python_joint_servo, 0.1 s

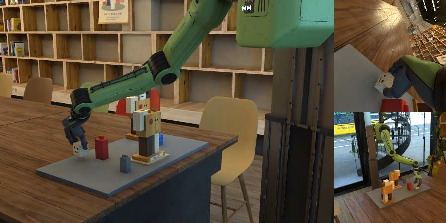R joints 5 44 59 -69 62, 334 -644 75, -34 -13 -93, 28 -96 3, 37, tips 15 20 125, 23 72 126, 7 72 125, -10 40 61. Torso joints 782. Base. Camera 714 598 470, -51 -84 -21, -86 52 0
arm.servo_j([0.081, 0.763, 1.036, -1.196, 1.074])
arm.gripper.move(0.037)
arm.move_thumb(0.015, 0.020, 0.125)
arm.move_index(0.023, 0.072, 0.126)
arm.move_middle(0.007, 0.072, 0.125)
arm.move_ring(-0.010, 0.040, 0.061)
torso.move(0.782)
base.move(0.000, 0.000, 0.000)

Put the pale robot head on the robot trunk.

arm.servo_j([0.041, 0.807, 1.175, -1.327, 1.089])
arm.gripper.move(0.022)
arm.move_thumb(0.015, 0.034, 0.121)
arm.move_index(0.023, 0.064, 0.124)
arm.move_middle(0.006, 0.064, 0.123)
arm.move_ring(-0.010, 0.040, 0.059)
